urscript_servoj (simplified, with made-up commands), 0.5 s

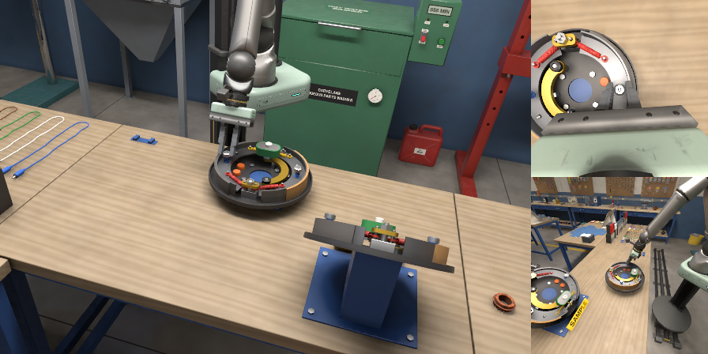R joints 35 26 -7 123 -13 7 23, 414 -349 897, 26 -33 -91, -78 -63 0, 21. Torso joints 512. Base. Camera 1275 -892 1507, -65 51 -56, 58 81 7
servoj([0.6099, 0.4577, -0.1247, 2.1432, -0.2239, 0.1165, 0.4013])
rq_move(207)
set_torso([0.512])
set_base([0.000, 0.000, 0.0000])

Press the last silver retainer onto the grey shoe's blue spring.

servoj([0.6190, 0.4822, -0.1152, 2.1358, -0.2220, 0.1160, 0.3976])
rq_move(255)
set_torso([0.510])
set_base([0.000, 0.000, 0.0005])
